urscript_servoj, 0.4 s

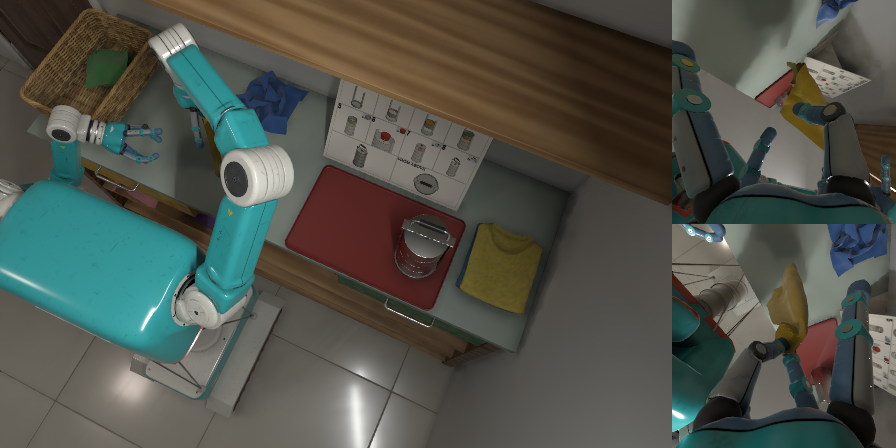R joints 144 44 -105 86 143 -89 131, 393 -73 381, 1 -1 -100, 34 -94 1, 0, tips 0 -2 123, 83 0 119, 0 4 127, -76 0 122. L joints 20 17 0 144 -113 95 79, 347 108 173, 32 -83 -47, 93 36 -1, 30, tips 0 22 123, 96 0 108, 0 -22 123, -90 0 114. Torso joints 380. Base. Camera -44 -583 1330, 31 14 -94, 40 -92 0
servoj([2.5175, 0.7688, -1.8239, 1.5016, 2.4894, -1.5493, 2.2782]) # right
rq_move(255) # right
set_thumb([0.000, -0.002, 0.123]) # right
set_index([0.083, 0.000, 0.119]) # right
set_middle([0.000, 0.004, 0.127]) # right
set_ring([-0.076, 0.000, 0.122]) # right
servoj([0.3554, 0.2916, -0.0035, 2.5119, -1.9668, 1.6635, 1.3820]) # left
rq_move(194) # left
set_thumb([0.000, 0.022, 0.123]) # left
set_index([0.096, 0.000, 0.108]) # left
set_middle([0.000, -0.022, 0.123]) # left
set_ring([-0.090, 0.000, 0.114]) # left
set_torso([0.380])
set_base([0.000, 0.000, 0.0000])

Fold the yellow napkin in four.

servoj([2.5317, 0.7746, -1.8568, 1.4979, 2.5027, -1.5434, 2.4034]) # right
rq_move(254) # right
set_thumb([0.000, 0.025, 0.100]) # right
set_index([0.085, 0.000, 0.117]) # right
set_middle([0.000, -0.041, 0.086]) # right
set_index([0.096, 0.000, 0.109]) # left
set_ring([-0.093, 0.000, 0.111]) # left
